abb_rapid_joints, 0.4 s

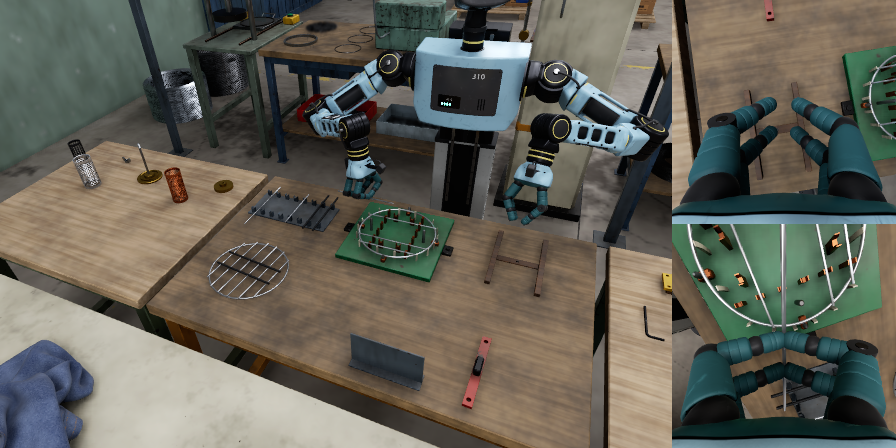R joints 37 52 -36 120 68 -99 71, 436 -206 91, 11 16 -98, 93 -37 4, 0, tips 19 -5 108, 19 6 108, -19 6 108, -19 -6 108. L joints 49 62 -44 128 -122 84 -48, 492 214 165, 51 -11 -85, -22 -98 0, 14, tips 19 15 131, 19 -15 131, -19 -15 131, -19 15 131. Torso joints 710. Base. Camera 1482 167 871, -72 -32 -61, -37 93 -6
T_ROB_R: MoveAbsJ [36.6,51.8,-36.0,119.5,67.7,-98.7,70.5], vmax, fine, tool0;
T_ROB_R: g_MoveTo 0.0;
T_ROB_R: Set_thumb [18.6,-5.2,108.0];
T_ROB_R: Set_index [18.6,5.8,107.8];
T_ROB_R: Set_middle [-18.6,6.0,108.0];
T_ROB_R: Set_ring [-18.6,-5.6,108.3];
T_ROB_L: MoveAbsJ [48.7,61.8,-43.8,128.0,-121.5,84.1,-47.9], vmax, fine, tool0;
T_ROB_L: g_MoveTo 14.3;
T_ROB_L: Set_thumb [18.6,15.2,130.7];
T_ROB_L: Set_index [18.6,-15.3,131.1];
T_ROB_L: Set_middle [-18.6,-15.2,131.3];
T_ROB_L: Set_ring [-18.6,15.2,131.0];
Set_torso [709.6];
Set_base [0.0,0.0,0.0];

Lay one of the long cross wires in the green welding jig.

T_ROB_R: MoveAbsJ [56.8,34.8,-58.3,105.7,66.0,-104.6,65.7], vmax, fine, tool0;
T_ROB_R: Set_thumb [18.6,-3.8,107.0];
T_ROB_R: Set_index [18.6,2.8,106.8];
T_ROB_R: Set_middle [-18.6,3.8,106.7];
T_ROB_R: Set_ring [-18.6,-2.5,106.9];
T_ROB_L: MoveAbsJ [48.6,61.9,-43.7,128.1,-121.3,84.0,-47.9], vmax, fine, tool0;
T_ROB_L: g_MoveTo 14.0;
T_ROB_L: Set_thumb [18.6,15.6,130.7];
T_ROB_L: Set_index [18.6,-15.0,131.0];
T_ROB_L: Set_middle [-18.6,-15.1,131.4];
T_ROB_L: Set_ring [-18.6,14.6,130.9];
Set_base [0.0,0.1,0.0];
